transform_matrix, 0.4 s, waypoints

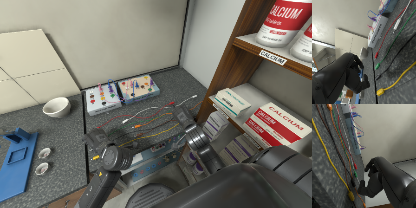R 387 -302 55, 53 -52 -67, 85 35 40, 17, tips 17 24 107, 17 69 108, 6 43 74, -10 40 66, -22 39 59. L 379 145 62, 28 60 -75, -92 -4 -38, 10, tips 17 -29 106, 17 -65 108, 6 -43 74, -10 -40 66, -21 -39 59. Base. Camera 63 -30 572, 62 -25 -74, -37 -93 0
right matrix: -0.026 0.846 0.533 0.387 0.781 0.349 -0.517 -0.302 -0.623 0.403 -0.670 0.055; gripper: 0.017; thumb: 0.017 0.024 0.107; index: 0.017 0.069 0.108; middle: 0.006 0.043 0.074; ring: -0.010 0.040 0.066; little: -0.022 0.039 0.059
left matrix: 0.262 -0.924 0.277 0.379 -0.796 -0.044 0.604 0.145 -0.546 -0.379 -0.747 0.062; gripper: 0.010; thumb: 0.017 -0.029 0.106; index: 0.017 -0.065 0.108; middle: 0.006 -0.043 0.074; ring: -0.010 -0.040 0.066; little: -0.021 -0.039 0.059
base: 0.000 0.000 0.000

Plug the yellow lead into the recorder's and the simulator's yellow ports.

right matrix: -0.118 0.905 0.409 0.353 0.707 0.366 -0.605 -0.325 -0.697 0.217 -0.683 0.036; index: 0.016 0.069 0.108; middle: 0.007 0.043 0.074; little: -0.021 0.039 0.059
left matrix: 0.034 -0.986 0.162 0.343 -0.702 0.092 0.706 0.156 -0.711 -0.137 -0.689 0.037; thumb: 0.018 -0.028 0.107; little: -0.021 -0.040 0.059
